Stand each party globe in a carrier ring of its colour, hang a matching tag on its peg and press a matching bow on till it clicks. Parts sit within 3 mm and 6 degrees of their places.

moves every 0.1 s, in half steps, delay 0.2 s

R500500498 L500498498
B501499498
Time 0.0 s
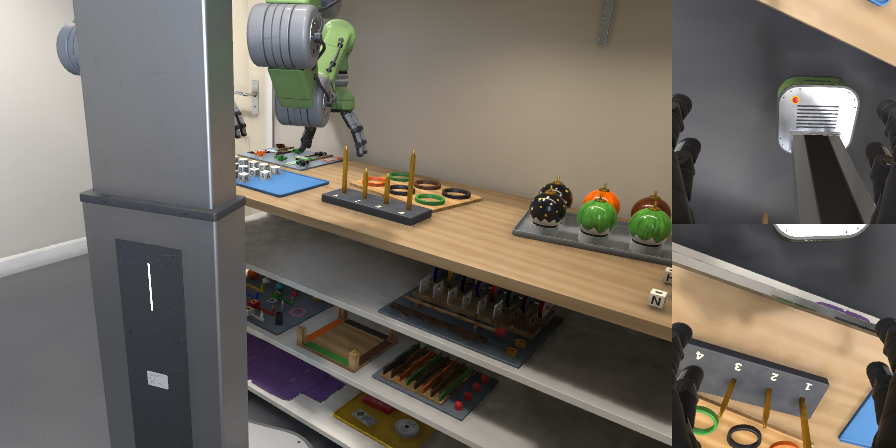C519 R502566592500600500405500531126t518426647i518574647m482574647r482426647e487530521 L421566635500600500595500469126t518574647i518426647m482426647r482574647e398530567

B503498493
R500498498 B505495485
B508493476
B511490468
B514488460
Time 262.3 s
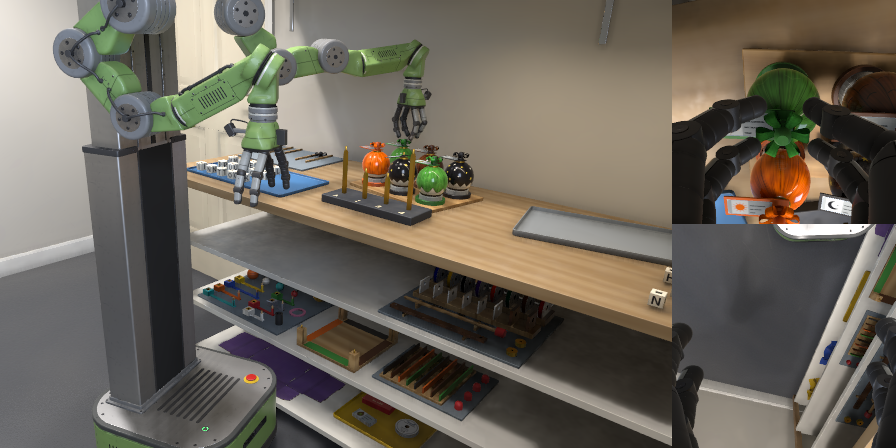C519 R466580536500600500536500593126t518426647i518574647m482574647r482426647e396545555 L565576712500600500563500423025t518521646i518480647m482475649r482527649e496515677

hold
hold
L496496500
hold
hold
L496498498
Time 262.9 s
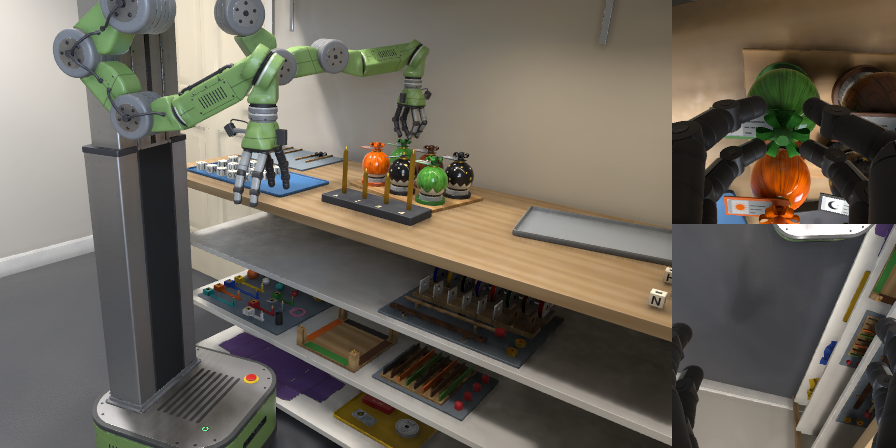C519 R466580536500600500536500593126t518426647i518574647m482574647r482426647e396545555 L565576712500600500563500423025t518521646i518480647m482479647r482521647e496515677

hold
L496496500t500503501i500497500m500497500r500503500
L487480509500496500500t500509501i500491500m500492500r500509500e496500504
L476468522502488500500t500514500i500486500m500487500r500514500e489504509
Re502498500 L453472543502476500500i500488500m500488500e478522516
Re500496500 L433488563504466502500e469528523
L422506576504458502500
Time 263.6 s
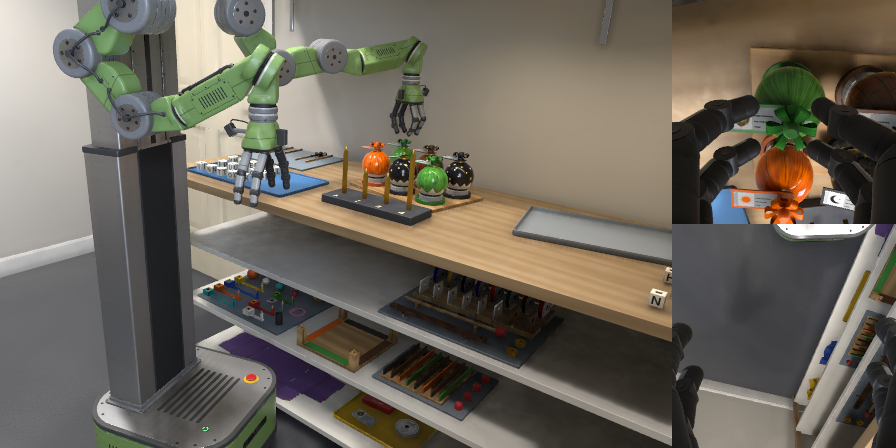C519 R466580536500600500536500593126t518426647i518574647m482574647r482426647e396545555 L562573714500600501566501425042t518529647i518472647m482472647r482529647e494515677

L421514578506458503500
L419524578506458503500
L419526578508458503500
L419528578508456501500
L422528576508458501500
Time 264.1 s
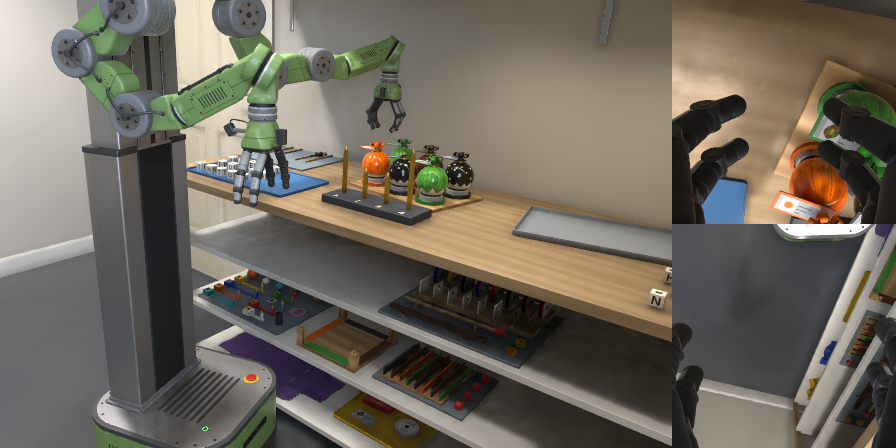C519 R466580536500600500536500593126t518426647i518574647m482574647r482426647e396544555 L544575733498600504588504452054t518535646i518465647m482464647r482535647e485522684

L422528576508458501500
L419528578508458501500
L419528578508458499500
L422526576508458499500
L422528576508458499500
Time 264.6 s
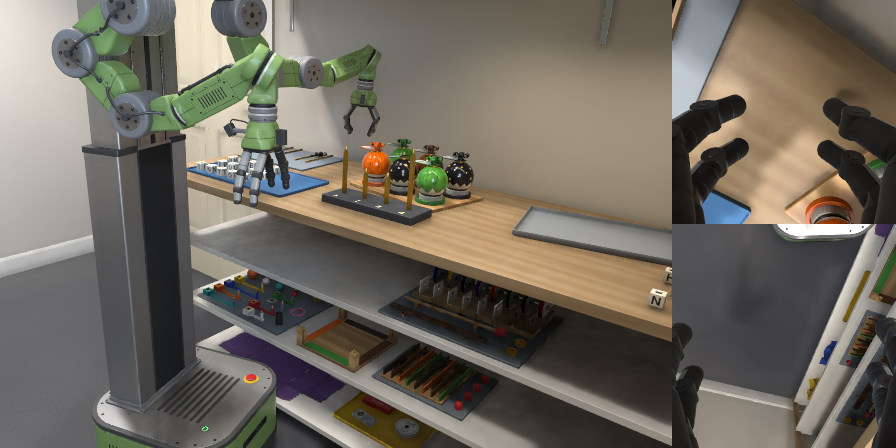C519 R466580536500600500536500593126t518426647i518574647m482574647r482426647e396545555 L524582754494599509599507489054t518535646i518465647m482464647r482535647e476529691

L422526576508458499500
L422528576510460497500
L421528578510460497500
L424528574510460497500
L431524567510464497500
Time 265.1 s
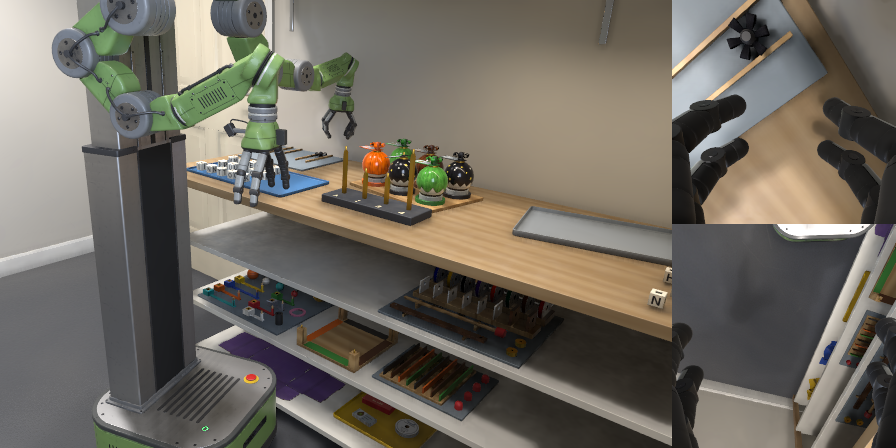C519 R466580536500600500536500593126t518426647i518574647m482574647r482426647e396545555 L504590774492599513596505526054t518535646i518465647m482464647r482535647e469532701

L446522551508472499500
L464518534506480499500
L482510516
L494502503
hold
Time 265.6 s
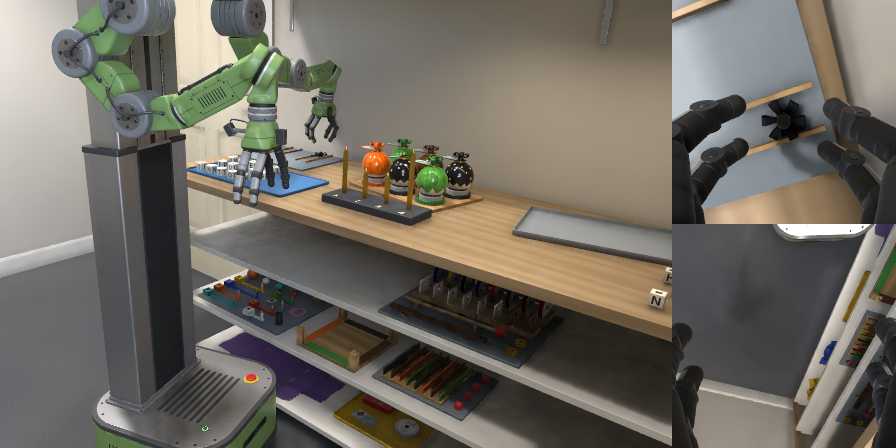C519 R466579536500600500536500593126t518426647i518574647m482574647r482426647e396545555 L489597790489598516585500553054t518535646i518465647m482464647r482535647e464530710

L498498498
L498500498
L500514498
L500530496
L500542496
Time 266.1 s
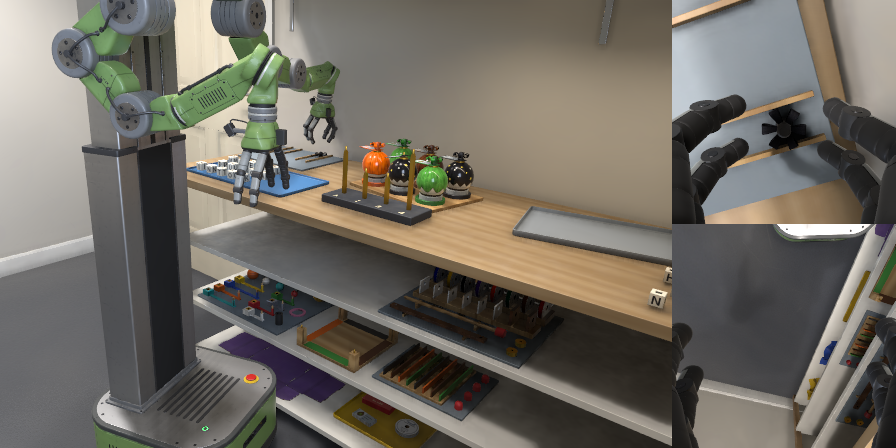C519 R466580536500600500536500593126t518426647i518574647m482574647r482426647e396545555 L488597791489598517584500554054t518535646i518465647m482464647r482535647e464531710

L500542496e503496506
L500538496e503492506
Re500498500 L500530498t500497500i500503500m500503500r500497500e503498506
L498518498t500492500i500509500m500509500r500491500
L498502498t500488500i500512500m500512500r500488500
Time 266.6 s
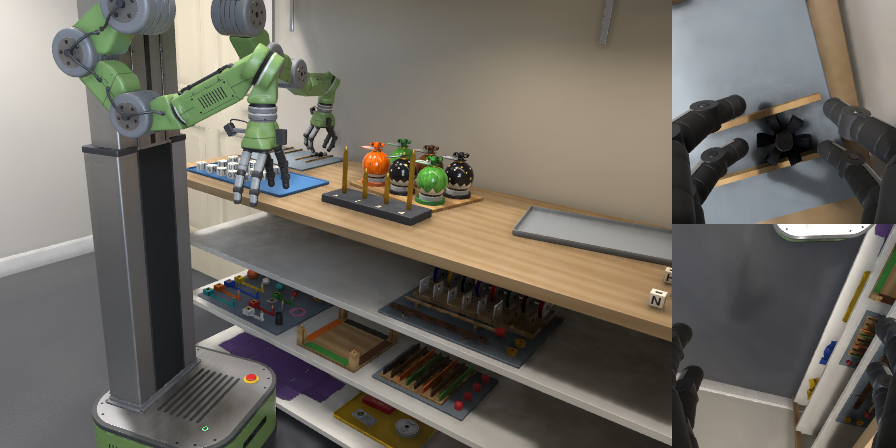C519 R466579536500600500536500593126t518426647i518574647m482574647r482426647e396544555 L489607791489598517584500554054t518535646i518465647m482464647r482535647e464531711

Lt500495500i500505500m500505500r500495500
Lt500500499i500503499m500506498r500495498
L498498498t500501499i500502499m500507498r500494498
Li500502499m500506498
hold
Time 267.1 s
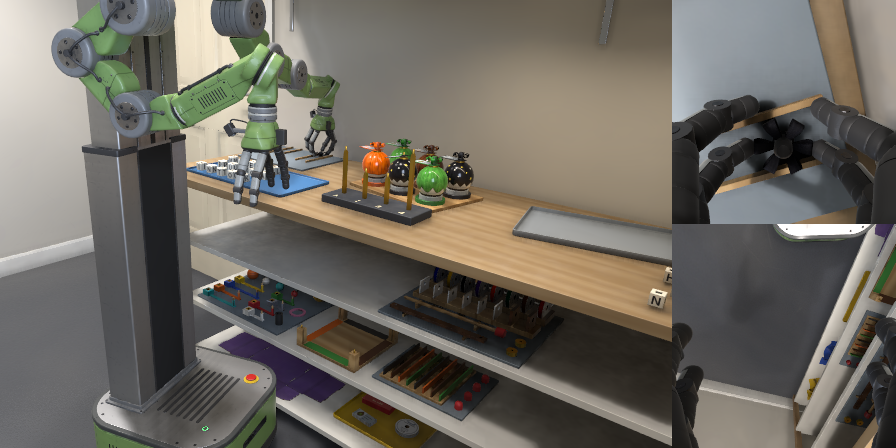C519 R466580536500600500536500593126t518426647i518574647m482574647r482426647e396544555 L489609791489598517584500554036t518527646i518475646m482470647r482530647e465531711

hold
hold
hold
hold
hold
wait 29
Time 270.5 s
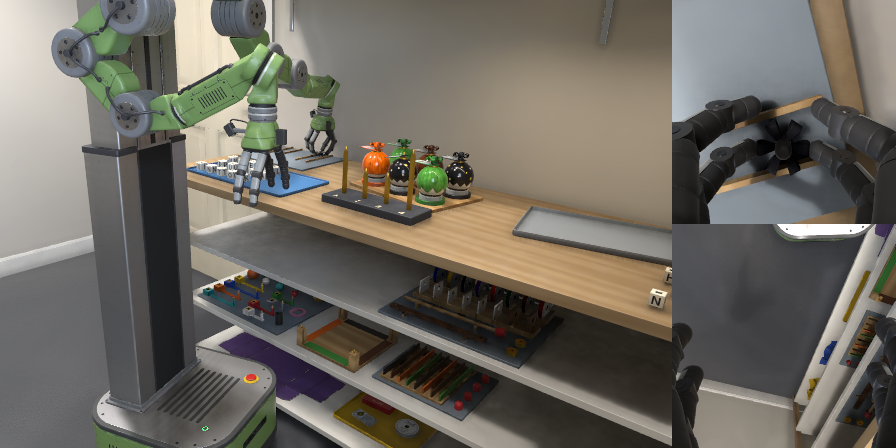C519 R466580536500600500536500593126t518426647i518574647m482574647r482426647e396544555 L489609791489598517584500554034t518526646i518476646m482472646r482527646e465531711

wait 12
L503480486500502500500
L513460473498508500500
L526448446498518500500
L538446424496526500500
L544452406496530500500
L548456405496532500500e501526434
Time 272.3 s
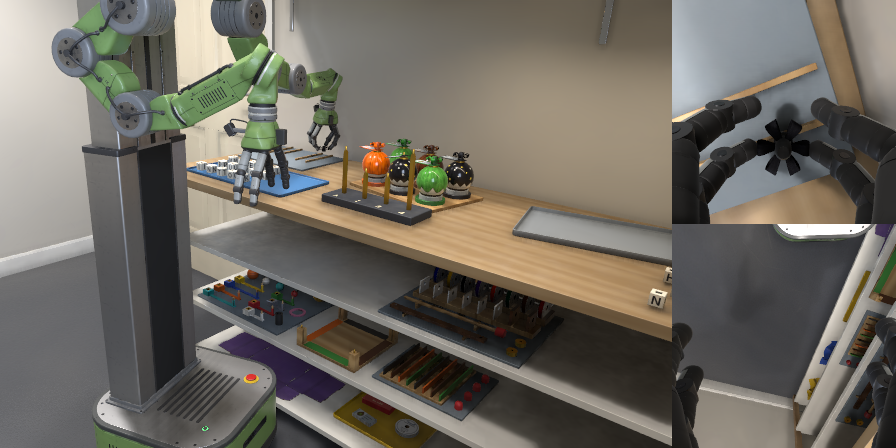C519 R466579537500600500536500593126t518426647i518574647m482574647r482426647e396544555 L492603786491598517587500549034t518526646i518476646m482472646r482527646e464534705

L550462403496534500500e503522438
L550462405496534500500e504516442
L550462403496534502500e504508446
L550462403496532502500
L550460403496532500500
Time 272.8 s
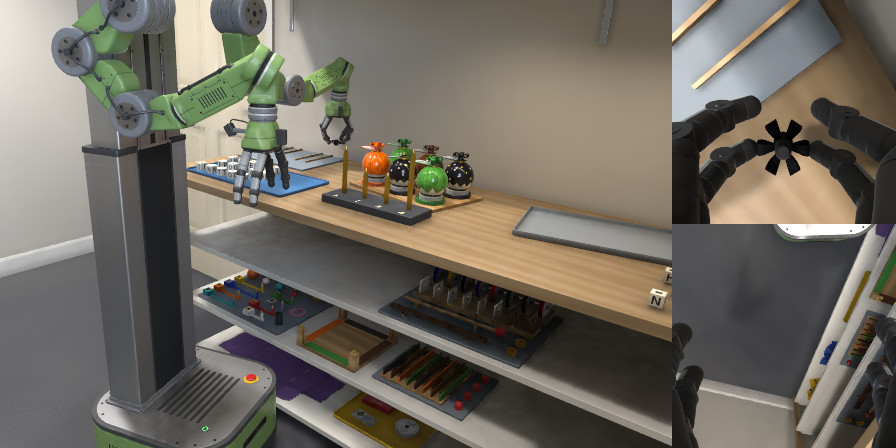C519 R466580536500600500536500593126t518426647i518574647m482574647r482426647e396544555 L504592761496598517598500522034t518526646i518476646m482472646r482527646e464541688

L550462403496534500500
L551460401496534500500
L550460403498534500500
L550460403498534498500
L550462403498534498500
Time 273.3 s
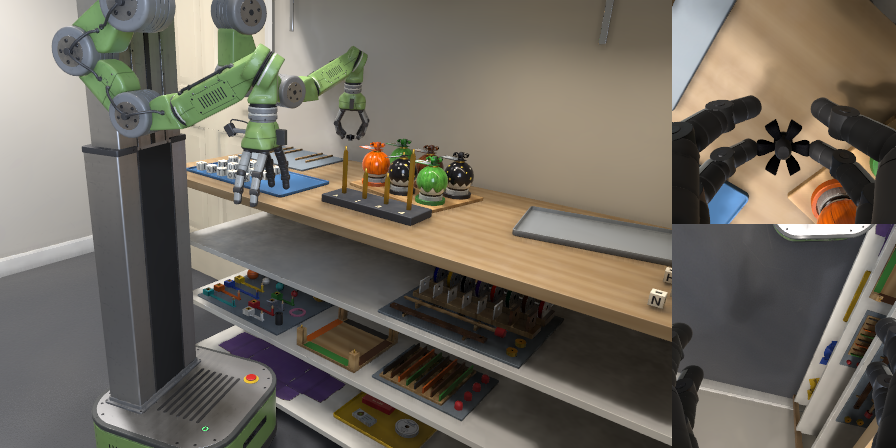C519 R466580536500600500536500593126t518426647i518574647m482574647r482426647e396544555 L517582736501599516600500493034t518526646i518476646m482472646r482527646e464541674

L548464403500534500500
L551466401500534500500
L551472401500534498500
L551478401500534498500
L551486399500534498500
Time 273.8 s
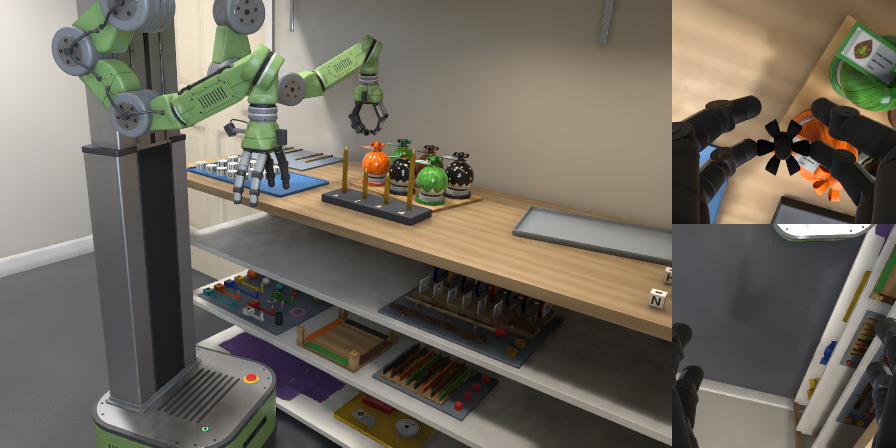C519 R466580536500600500536500593126t518426647i518574647m482574647r482426647e396544555 L532572709507599515592500461034t518526646i518476646m482472646r482527646e465538664

L551490399500536498500
L551496401500534498500
L548498405502532498500
L541500416502528498500
L536500429502524498500
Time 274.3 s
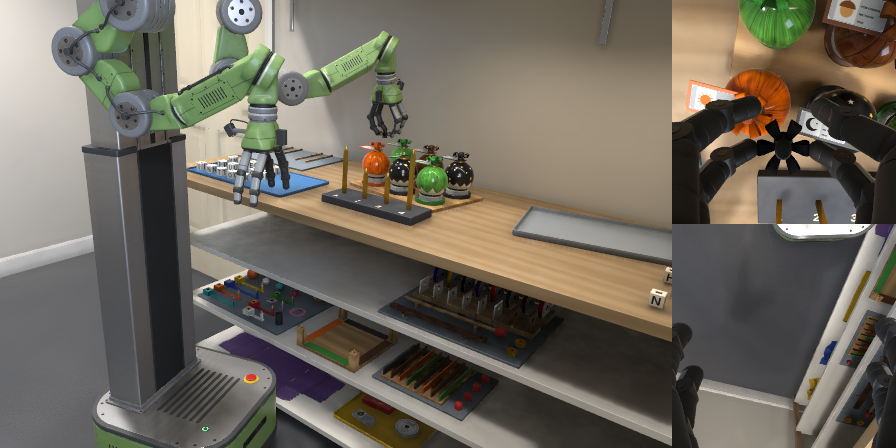C519 R466580536500600500536500593126t518426647i518574647m482574647r482426647e396544555 L546570683512598514576500435034t518526646i518476646m482472646r482527646e469537656

L526502446500520498500
L518504464500514498500
L508504483
L501506494
L498504500
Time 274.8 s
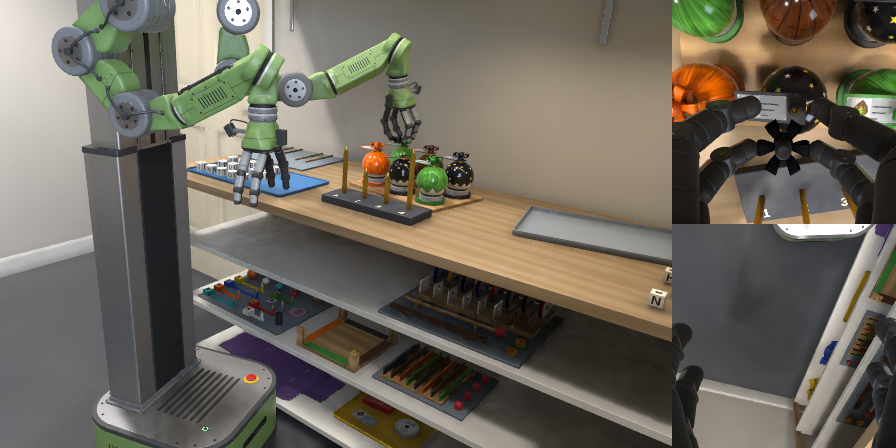C519 R466580536500600500536500593126t518426647i518574647m482574647r482426647e396544555 L554571668515598513563501422034t518526646i518476646m482472646r482527646e473537651

L496504500
L498502500
hold
hold
hold
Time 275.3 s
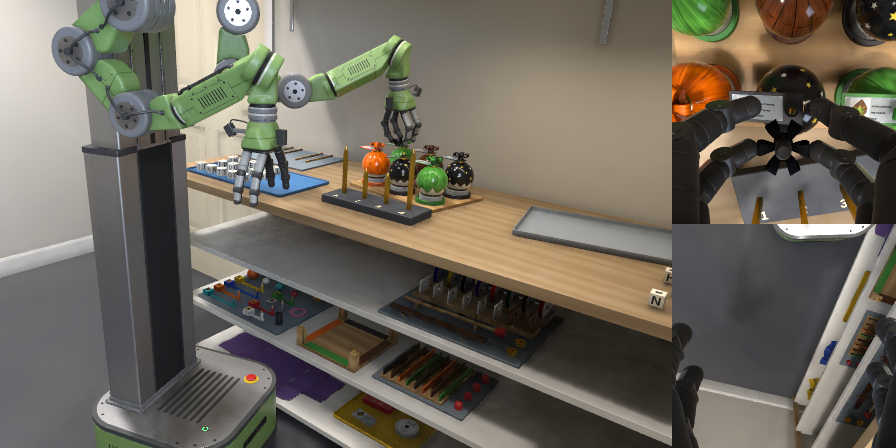C519 R466580536500600500536500593126t518426647i518574647m482574647r482426647e396544555 L554572668515598513563500422034t518526646i518476646m482472646r482527646e473538651

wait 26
L508500503
L517502506500502500500
L521506508
L519508506
L512510503
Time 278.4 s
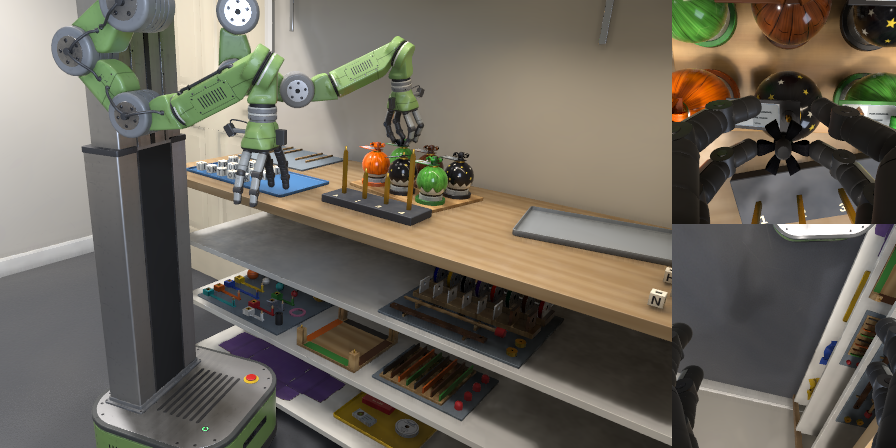C519 R466580536500600500536500593126t518426647i518574647m482574647r482426647e396544555 L557573669515598513562501422034t518526646i518476646m482472646r482527646e475538651

L506510501
L500508500
L498508500
L498510500
L498510500
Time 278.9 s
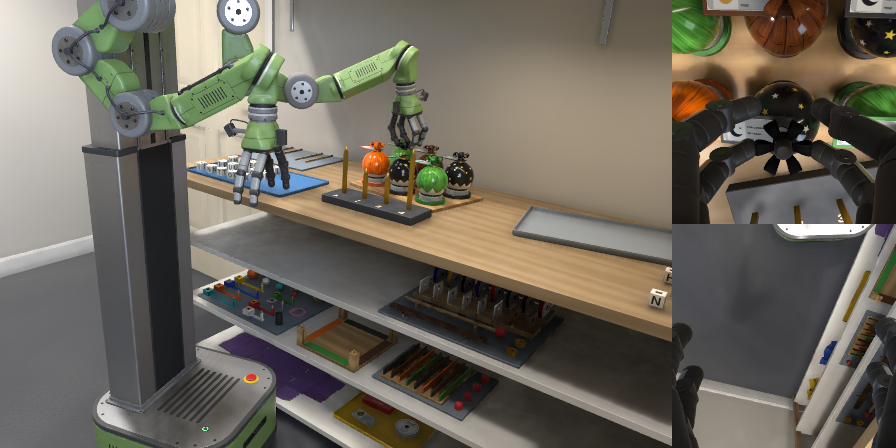C519 R466580536500600500536500593126t518426647i518574647m482574647r482426647e396544555 L559576670515598513562501422034t518526646i518476646m482472646r482528646e477538652

L498510500t500502500i500498500m500502499r500498499
L498510500t500506501i500493501m500498500r500502500
L498506500t500507501i500490501m500496500r500505500
L498502500t500506501m500496501
Lr500504500
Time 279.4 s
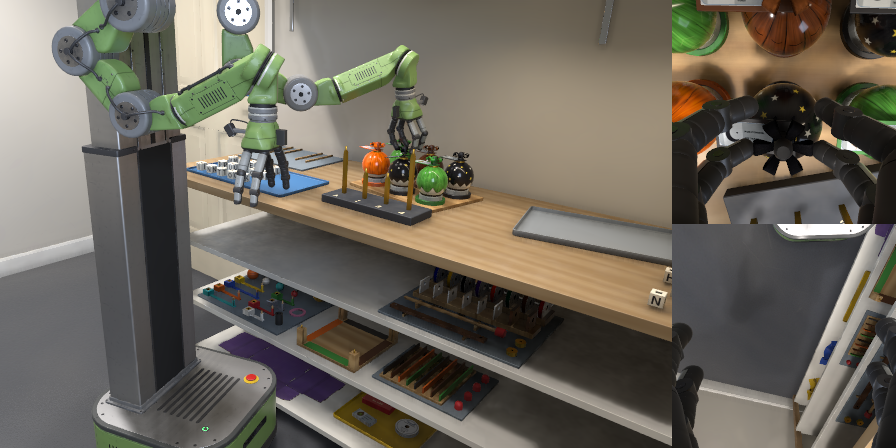C519 R466580536500600500536500593126t518426647i518574647m482574647r482426647e396544555 L560579670515598513562501422042t518530646i518472646m482469646r482531646e477540652

Lm500498500r500502500
hold
L498496498
L498494498
L498492500
L498488502493500507500
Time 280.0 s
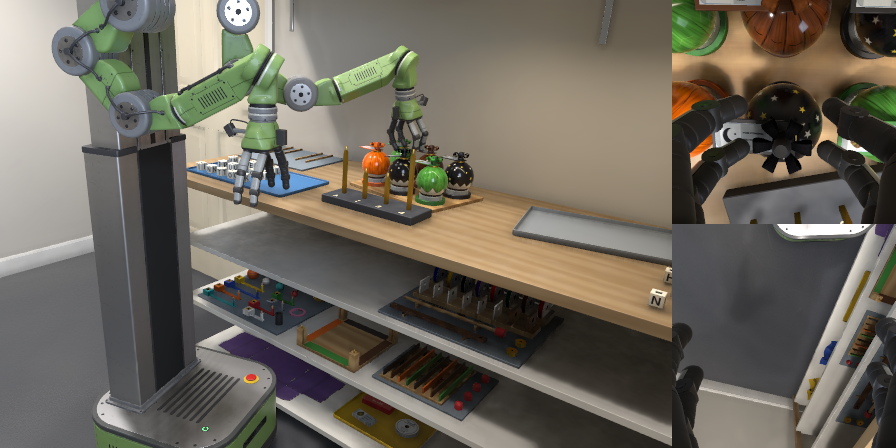C519 R466580536500600500536500593126t518426647i518574647m482574647r482426647e396544555 L560579670515598513562500422053t518534647i518466647m482465647r482535646e477540652

L500484502486500517500t500497500i500503500m500503500r500497500
L500486502482500522500t500491500i500508500m500508500r500492500
L500490504484498520500t500488500i500512500m500512500r500488500
L500494502489498513500t500493500i500511500m500511500r500489500
L498496500t500496499i500506499m500506499r500495499
